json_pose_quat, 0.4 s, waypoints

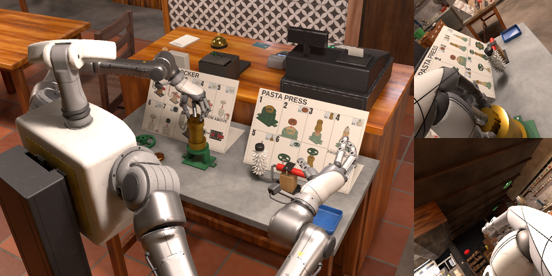R 451 -436 448, 79 62 2, 55 -72 43, 104, tips 9 -10 133, 25 112 135, 7 113 135, -11 113 131. L 635 220 212, 0 1 -100, -49 87 1, 32, tips 15 -26 134, 26 -75 136, 6 -75 135, -11 -46 60. Base. Camera -427 -936 1174, 57 59 -56, 69 -72 -6
{"right": {"position": [0.451, -0.436, 0.448], "rotation": [0.078, -0.595, -0.369, -0.710], "gripper": 0.104, "thumb": [0.009, -0.010, 0.133], "index": [0.025, 0.112, 0.135], "middle": [0.007, 0.113, 0.135], "ring": [-0.011, 0.113, 0.131]}, "left": {"position": [0.635, 0.220, 0.212], "rotation": [0.004, -0.252, 0.968, 0.006], "gripper": 0.032, "thumb": [0.015, -0.026, 0.134], "index": [0.026, -0.075, 0.136], "middle": [0.006, -0.075, 0.135], "ring": [-0.011, -0.046, 0.060]}, "base": [0.000, 0.000, 0.000]}

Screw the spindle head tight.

{"right": {"position": [0.452, -0.436, 0.447], "rotation": [0.077, -0.595, -0.370, -0.710]}, "left": {"position": [0.635, 0.219, 0.212], "rotation": [-0.001, 0.154, 0.988, 0.001], "gripper": 0.017, "thumb": [0.015, -0.043, 0.130], "index": [0.024, -0.065, 0.133], "middle": [0.007, -0.067, 0.133], "ring": [-0.011, -0.047, 0.060]}}
